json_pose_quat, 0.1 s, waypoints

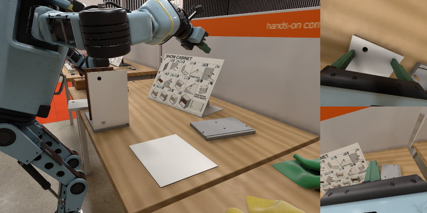R 595 -390 1083, 86 7 -51, 8 -100 0, 0. L 297 112 788, 0 0 -100, 6 -100 0, 106. Base. Camera 40 -1034 1139, 45 83 -33, 88 -48 1
{"right": {"position": [0.595, -0.390, 1.083], "rotation": [0.019, -0.867, -0.034, -0.497], "gripper": 0.000}, "left": {"position": [0.297, 0.112, 0.788], "rotation": [0.000, -1.000, -0.030, -0.002], "gripper": 0.106}, "base": [0.000, 0.000, 0.000]}

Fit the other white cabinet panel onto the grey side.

{"right": {"position": [0.595, -0.389, 1.083], "rotation": [0.019, -0.868, -0.036, -0.495]}, "left": {"position": [0.279, 0.110, 0.772], "rotation": [0.008, -0.999, -0.053, 0.003]}, "base": [-0.001, 0.001, 0.000]}
